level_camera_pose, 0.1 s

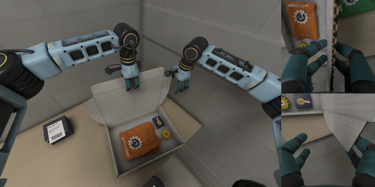R 180 408 422, -7 98 20, -35 -21 91, 80, tips 18 -48 131, 19 48 131, -19 48 131, -19 -48 131. L -46 363 360, 0 100 0, -39 0 92, 1, tips 18 8 131, 19 -9 131, -19 -9 131, -19 9 131. Base. Head -3 49. Camera 678, 0 75 66, 100 0 0
R545602356493598520465479591080t500500500i500500500m500500500r500500500 L488591340500600500461500592001t500500500i500500500m500500500r500500500 B500500500 E500500

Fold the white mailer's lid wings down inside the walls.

L488591340500600500461500592000t500496498i500507497m500507497r500493497
